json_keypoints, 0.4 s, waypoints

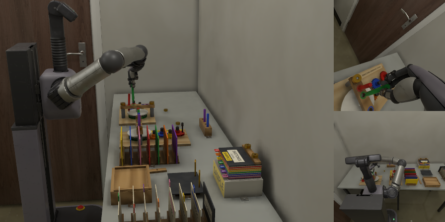R 377 96 179, 0 0 -100, -24 97 0, 1, tips 13 32 105, 21 48 105, 5 45 105, -8 36 47. Base. Camera 302 -1838 655, 12 95 -30, 99 -13 -1
{"arm": {"points": [376.2, 95.9, 299.2, 379.4, 85.2, 179.2, 374.1, 106.0, 179.1], "thumb": [12.6, 32.3, 104.7], "index": [21.1, 47.5, 105.4], "middle": [5.1, 45.2, 105.4], "ring": [-8.2, 36.4, 47.3]}, "base": [0.0, 0.0, 0.000]}

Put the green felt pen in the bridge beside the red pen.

{"arm": {"points": [376.9, 97.4, 295.2, 379.6, 87.5, 175.2, 374.6, 106.9, 175.2], "thumb": [14.3, 42.2, 101.6], "index": [19.0, 40.5, 102.8], "middle": [5.0, 41.7, 103.8], "ring": [-8.2, 36.5, 47.3]}}
